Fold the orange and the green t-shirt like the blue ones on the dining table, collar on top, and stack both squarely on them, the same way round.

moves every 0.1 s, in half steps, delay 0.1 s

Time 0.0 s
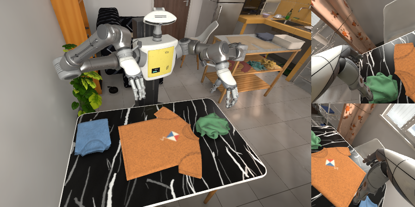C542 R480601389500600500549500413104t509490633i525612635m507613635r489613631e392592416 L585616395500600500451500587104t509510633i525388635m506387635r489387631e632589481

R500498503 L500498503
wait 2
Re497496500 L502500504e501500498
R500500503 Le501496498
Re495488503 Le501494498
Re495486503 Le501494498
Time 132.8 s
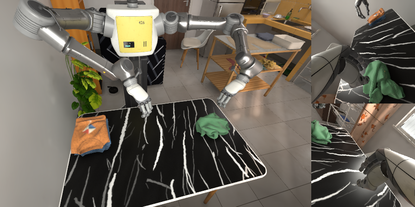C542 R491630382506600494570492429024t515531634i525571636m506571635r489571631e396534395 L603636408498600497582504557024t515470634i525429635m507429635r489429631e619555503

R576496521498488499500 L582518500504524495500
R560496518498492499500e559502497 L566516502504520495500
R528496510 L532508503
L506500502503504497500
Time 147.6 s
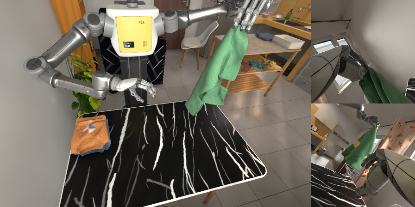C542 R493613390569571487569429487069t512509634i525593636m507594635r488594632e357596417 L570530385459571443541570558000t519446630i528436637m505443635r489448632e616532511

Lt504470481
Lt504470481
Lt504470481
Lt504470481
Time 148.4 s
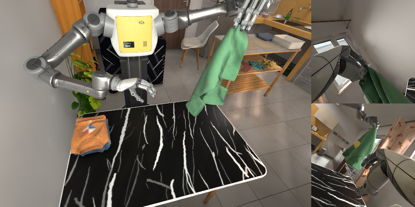C542 R493613390569571487569429487069t512509634i525593636m507594635r488594632e357596417 L570530385459571443541570558000t519446630i528435637m505443635r489448632e616532511

Lt504470481
Lt504470481
Lt504470481
R493500502499500502500t500503500i500497500m500496500r500497500 L502508501t504470481
R485502503500500503500t501506500i500494500m500493500r500493500 L510528500501500498500t504470481
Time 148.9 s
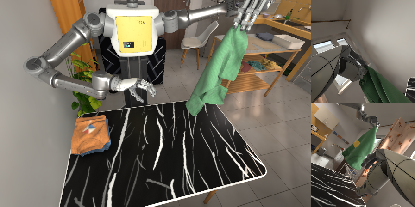C542 R493613390569571487569429487069t512509634i525593636m507594635r488594632e357596417 L570530385459571443541570558000t519446630i528435637m505443635r489448632e616532511

R480502502502500504500t502509500i500491500m500490500r500490500 L517542501503500497500t504470481
R480504502501500506500t502510500i500490500m500490500r500490500 L520546501504500495500t504470481
R482502503501500506500t502510500i500489500m500490500r500490500 L520546501505500497500t504470481
R479502504501502506500t502510500i500493500m500495500r500495500 L520546501505500497500t504470481
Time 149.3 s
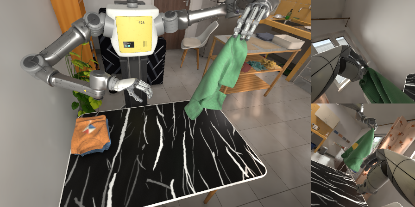C542 R490614390568573487571431486053t513516634i525586636m506585635r488585632e354593417 L573537385460572444543569559000t519446630i528435637m505443635r489448632e617535512

R479504504501502506500t500503500i500495500m500495500r500494500 L520546501t504470481e502510494
R479504504501500506500t501503500i500496500m500496500 L520546501504500495500t504470481
R480502502501500506500t500504499i500496499m500498499 L520544501505500497500t504470481
R480502502502502504500t501517496i499490498m500495499 L520546501505500497500t504470481
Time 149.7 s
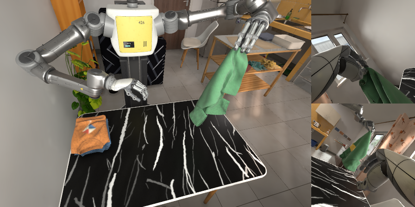C542 R486615391564576487574435485034t514525634i525575636m506575635r489575632e351588418 L579549385462575447544566561000t519446630i528436637m505443635r489448632e618537512

R480504502502502504500t500500499i500499500m500500501 L520546501505500497500t504470481
R479504504501500506500t500506499i500497500m500497500 L520546501505500497500t504470481
R479504504501500506500t499493502i501505501m500501500 L520544501504500495500t504470481
R479504504502502507500 L520544501504500495500t504470481
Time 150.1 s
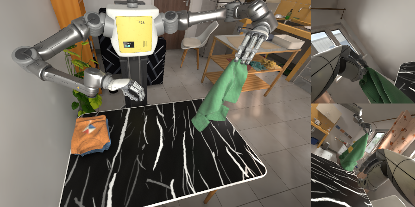C542 R482616391561578487576437484023t516533633i524570635m506573635r489575632e348584419 L583559385463578449546563563000t519446630i528436637m505443635r489448632e618540511

R480502502 L520546501504500495500t504470481
R480502502501500506500i500501500 L520546501505500497500t504470481e502514488
R479504504501500506500t500499500 L513544500505500497500t504470481e501514486
R479504504501502506500 L500540497504500495500t504470481e500508487
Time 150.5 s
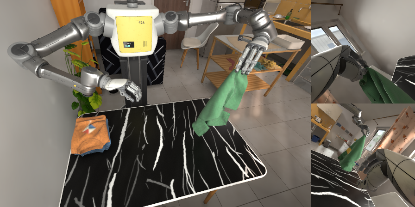C542 R478617391558580487578440483029t515529634i525574635m506574635r489575632e345580420 L588569384465580452547560565000t519446630i528436637m505442635r489448632e619543510

R479504504501502506500 L484540497504500495500t504470481
R479504501502502507500 L468534497505500497500t504470481
R479504504502502507500 L461534497505500497500t504470481
R479504504502502507500 L460534495504500495500t504470481
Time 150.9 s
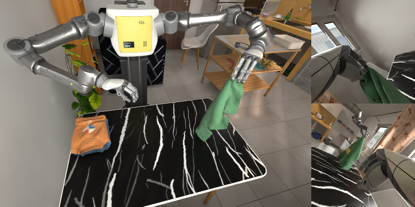C542 R473618391554583487581444481030t515528634i525574635m506574635r489575632e343575421 L587579383467583455549556567000t519446630i528436637m505442635r489448632e619545508

R479504504501502506500 L460534495504500495500t504470481
R479504504501502506500 L460534495505500497500t504470481
R480504502502502507500 L460534495505500497500t504470481
R485502503503502505500 L460534495505500497500t504470481
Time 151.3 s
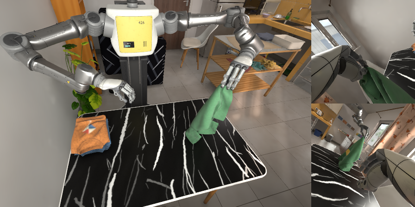C542 R469620392549586487583449479030t515528634i525574635m506574635r489575632e341570422 L578588382470586458551551569000t519447630i528436637m505443635r489448632e619546505

R486502504502502504500 L460534495505500494500t504470481
R485502503501502506500 L458534497505500494500t504470481
R485504503501500506500 L457534499505498497500t504470481e493486471
R487502503501500506500 L460534498505498497500t504470481e491482467
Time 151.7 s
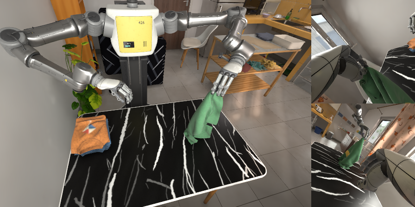C542 R465621392546588488585453477030t515528634i525574635m506574635r489575632e340565422 L569596381473589462552547571000t519447630i528436637m505443635r489448632e618545500

R487502503501502506500 L460534495504500495500t504470481e489480463
R485502503502502504500 L460534495504500495500t504470481e487482459
R487502503502502504500 L470524499503500497500t504470481e490488468
L482510503t504470481
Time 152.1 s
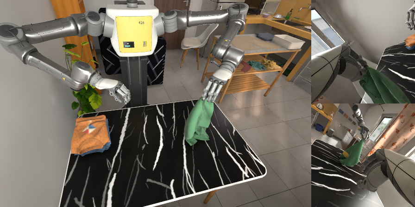C542 R462622392542590488586456476030t515528634i525574635m506574635r489575632e339562423 L561604380476591466553542574000t519447630i528436637m505443635r489448632e616540493

L495502503500500500500t504470481
Lt504470481
Lt504470481
Lt504470481
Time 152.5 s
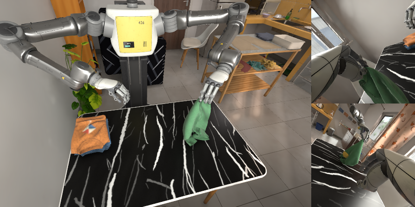C542 R462622392541590488587457475030t515528634i525574635m506574635r489575632e339560423 L559606380476591466554541574000t519447630i528436637m505443635r489448632e615540491

Lt504470481
Lt504470481
R495500503502500501500 L486510501501500498500t504470481
R490500502502500504500 L467526499504500498500t504470481
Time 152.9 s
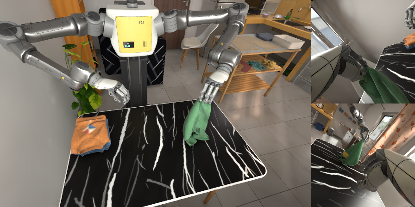C542 R462622392541590488587457475030t515528634i525574635m506574635r489575632e339560423 L559606379476591466554541574000t519447630i528436637m505443635r489448632e615540491

R487502503501500506500 L458536497505500497500t504470481
R487502503501502506500 L460536495504500495500t504470481
R487502503502502504500 L460534495503500497500t504470481
R486502504502500504500 L458534497504500498500t504470481
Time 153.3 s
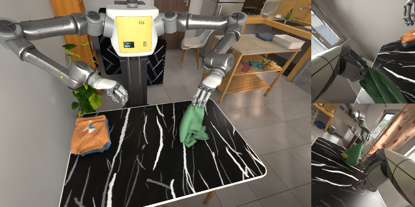C542 R459623393539592489588460475030t515528634i525574635m506574635r489575632e339556423 L553612379478593469555538575000t519447630i528436637m505443635r489448632e616552488

R485502503501500506500 L458534497505500497500t504470481
R486502501501502506500 L458534497504500495500t504470480
R487502503501502506500 L461536497504500495500t504470480
R487502503502502504500 L461536497505500497500t504470481
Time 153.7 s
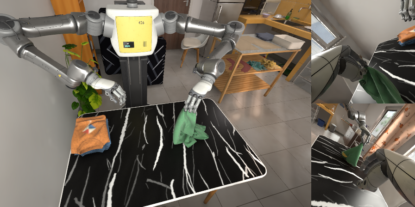C542 R456624393535593489589464473030t515528634i525574635m506574635r489575632e339553424 L543621377481594473556533576000t519447630i528436637m505443635r489448632e614563482

R487502503502500504500 L460534495505500497500t504470481
R486504504502500507500 L458534497504500498500t504470481
R486502504501502506500 L458534497504500495500t504470480
R487500503501502506500 L460534498504500495500t504470480
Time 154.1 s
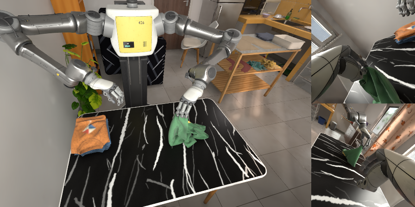C542 R454625393532594490590467472030t515528634i525574635m506574635r489575632e339549424 L536628376483596477556529577000t519447630i528436637m505443635r489448632e611571476

R490502502502502504500 L461534497505500497500t504470481
R492502504502502504500 L461536497507500495500t504470481
R492502504502502504500 L461534497507500495500t504470480
R493500502501500506500 L461534497507500495500t504470480
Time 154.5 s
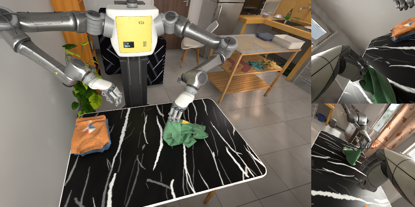C542 R451626393528596491591470470030t515528634i525574635m506574635r489575632e339546424 L526637375486597481557523579000t519447630i528436637m505443635r489448632e606579469

R492500504501500506500 L461534497507500495500t504470481
R492500504502502504500 L460534495505500494500t504470481
R493500502502502504500 L460534495505500494500t504470480
R493500502502502504500 L461534497507500495500t504470480e467518465
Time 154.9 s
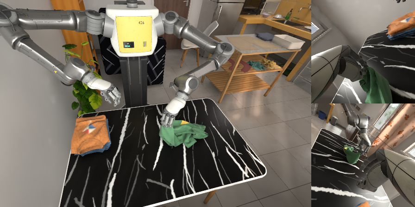C542 R449626394525596492591474469030t515528634i525574635m506574635r489575632e340543424 L518645374490599486558517580000t519447630i528436637m505443635r489448632e600585462

R493500502502502504500 L461534497507500495500t504470480e467514465
R492502504501502506500 L461534497505500497500t504470480
R493500502501502506500 L461534497505500497500t504470481
R493500502502502504500 L463534495507500495500t504470481
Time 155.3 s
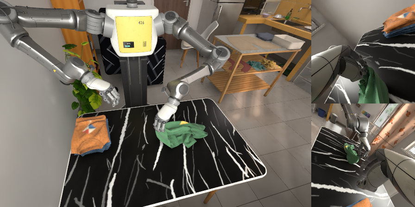C542 R447627394522597492592477468030t515528634i525574635m506574635r489575632e341539424 L509653373494599491558511580000t519447630i528436637m505443635r489448632e593589456

R495500503502500504500 L460534495505500494500t504470480
R492500504501500506500 L460534495505500494500t504470480
R493500502501502506500 L461534497507500495500t504470480
R495500503502502504500 L464532496505500497500t504469481
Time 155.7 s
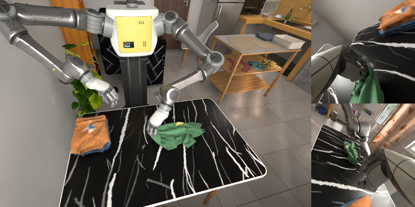C542 R445627394518598493592480467030t515528634i525574635m506574635r489575632e342536423 L501662372498600496559504581000t519447630i528436637m505443635r489448632e584594449

R497500503 L476522498503500497500t504469481
Lt504469480
R500498503 L500498503500500500500t504469480m501513494
L502498504t504469480
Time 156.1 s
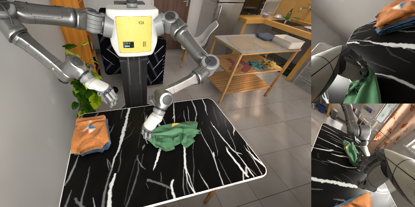C542 R444628394517598494592482466030t515528634i525574635m506574635r489575632e343534423 L495667371500600499559500581000t519446630i528435637m505442635r489448632e578597446

Lt504469480
Lt504469480i492532485
Lt504469480
R505498504 L503500503t504469480
Lt504469480
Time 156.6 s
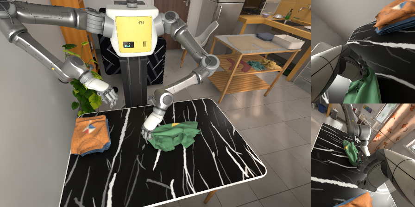C542 R444628394517598494592482466030t515528634i525574635m506574635r489575632e343534423 L495667371500600500559500581000t519447630i527436637m506442635r489448632e578597446

R503498503 Lt504469480
Lt504469480
L502498501t504469480
Lt503471482i493530486m499512494r500499500
Lt500488493i495518492m500503497r500492501
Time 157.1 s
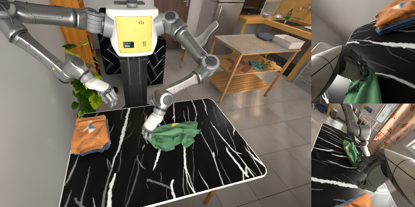C542 R444628394517598494592482466030t515528634i525574635m506574635r489575632e343534423 L496667371500600500559500581000t519447630i527436637m506442635r489448632e579597446

Lt497513502i497500497m501490500r500483500
Lt496525504i498491498m501485500r500481500
Lt495527504i498491499m501484501r500487499
Lm500492501
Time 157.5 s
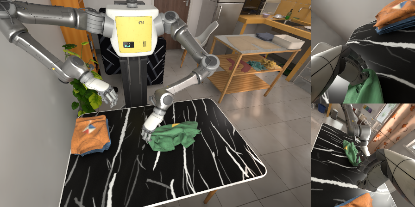C542 R444628394517598494592482466030t515528634i525574635m506574635r489575632e343534423 L496667371500600500559500581017t516464633i525431635m506431635r489429632e579597446

Lt499505500i500498500m500498500r500498500
Lt500499500
hold
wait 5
L500476500
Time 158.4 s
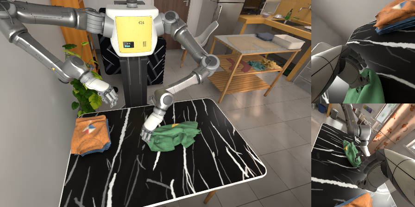C542 R444628394517598494592482466030t515528634i525574635m506574635r489575632e343534423 L496667371500600500559500581030t515472634i525426635m506426635r489426631e579597446

L497454497
L498446496
L499448494
L516460490501506498500
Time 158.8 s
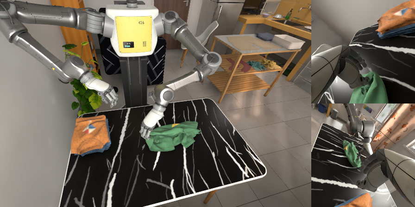C542 R444628394517598494592482466030t515528634i525574635m506574635r489575632e343534423 L495658370500600499559501581030t515472634i525426635m506426635r489426631e579593445

L533472485501516498500
L544478484502520501500
L547478484502520501500
L547480484500520500500
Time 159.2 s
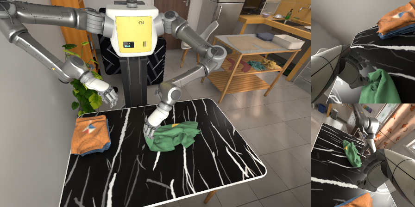C542 R444628394517598494592482466030t515528634i525574635m506574635r489575632e343534423 L501653367500600500566500575030t515472634i525426635m506426635r489426631e583583443

L545480483500520500500
L548480482500520500500e505452494
L547480484500520500500e502456494
L545480483500520500500
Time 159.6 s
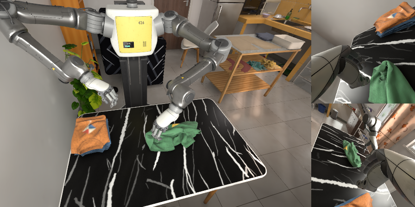C542 R444628394517598494592482466030t515528634i525574635m506574635r489575632e343534423 L512649363500600500578500562030t515472634i525426635m506426635r489426631e585573443

L545480483500520500500
L544480484500520500500
L545480486501520498500
L545480486501520498500
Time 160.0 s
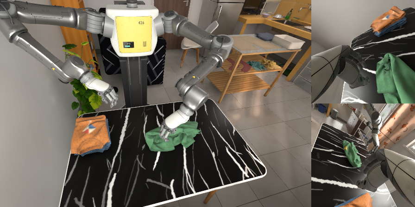C542 R444628394517598494592482466030t515528634i525574635m506574635r489575632e343534423 L522645358500600499587500550030t515472634i525426635m506426635r489426631e586569443

L545482483500520500500
L545482483500520500500
L541482485500518500500
L525486492500512500500
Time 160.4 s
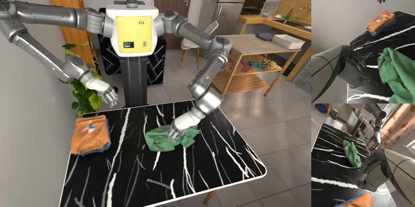C542 R444628394517598494592482466030t515528634i525574635m506574635r489575632e343534423 L532641354500600500593500536030t515472634i525426635m506426635r489426631e584570442

L508494499
hold
hold
R523506491500508503500t500503500i500497500m500497500r500496500 L507500504
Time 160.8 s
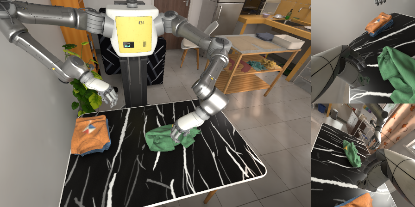C542 R444628394517598494592482466030t515528634i525574635m506574635r489575632e343534423 L534640353500600500594501533030t515472634i525426635m506426635r489426631e583571441

R545514477503514505500t501505500i500495500m500496500r500494500 L515504504
R556516473503516505500i500495500m500496500r500494500 L519506502
R556516473502516507500t501504500i500496500m500496500 L519506502
R552514475502516507500t501509497i499495498m500497499 L515504504501500498500
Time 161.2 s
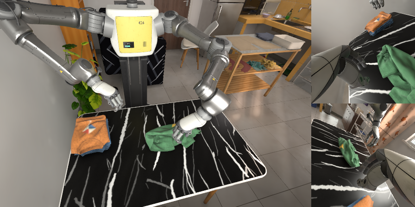C542 R453631389513599495589486457020t516533634i525568635m506569635r489568632e353532414 L536641353500600500594500533030t515472634i525426635m506426635r489426631e584571441

R552514475501516506500t500499500i500499500m500499500 L515504504
R553516473501516506500t500502500i500498500m500499500 L515504504e494500495
R553516473502516504500t501514496i499492498m500496499 L515504504
R553514473502516504500t500498501i500501501m500500501 L516504503
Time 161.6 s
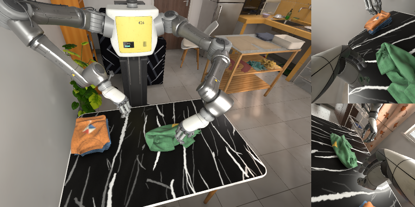C542 R463635384508600496585491447015t516535633i525566635m506567635r489568632e371530405 L539642354500600500594499533030t515472634i525426635m506426635r489426631e584571442

R553516473502516507500t499494502i500504501m500501501 L515504504
R553516473502516507500 L515504504
R553514473501516506500e567518478 L515504504
R552516475502516504500e559522481 L515504504
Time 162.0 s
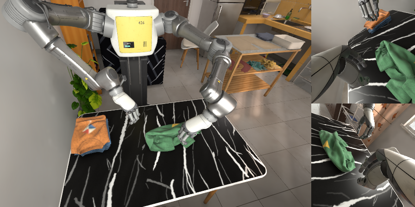C542 R475639376503600498577497437016t516535634i525567635m506567635r489568632e388529399 L543644354500600500594500533030t515472634i525426635m506426635r489426631e585572442

R550516474502516504500e558524483 L513502503
R552518478500516503500e560530484 L513504503
R551524485500516503500e563530487 L512508502
R549528491499514502500e566534489 L512512502
